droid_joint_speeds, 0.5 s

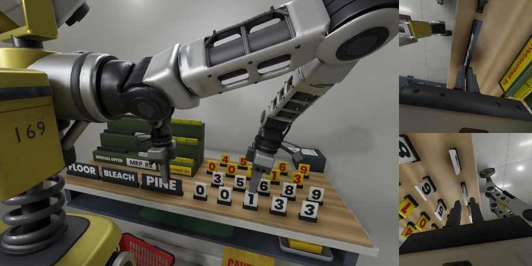R joints 37 117 -72 121 107 -50 99, 223 -455 93, 3 17 -98, -98 17 0, 22. L joints 102 -24 -118 87 -75 53 3, 272 -176 66, -1 -9 -100, 99 -17 0, 5. Torso joints 481. Base. Camera -298 -344 399, 96 10 -28, 11 -99 2

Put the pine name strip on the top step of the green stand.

[0.00, 0.00, 0.00, 0.00, 0.00, 0.00, 0.00, 0.80, 0.00, 0.20, 0.36, 0.09, -0.09, 0.37, -0.01, 1.00, 0.000, 0.000, 0.000, 0.000]
